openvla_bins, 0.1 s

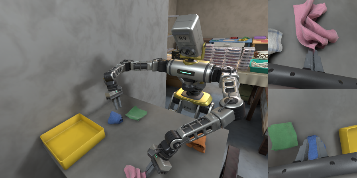R -105 118 867, 23 94 24, -62 33 -71, 22. L 60 386 594, -52 83 22, -30 -42 86, 2. Base. Camera 637, -8 -89 -45

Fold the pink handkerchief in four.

128 128 128 128 128 128 51 131 124 131 128 128 128 8 128 128 128
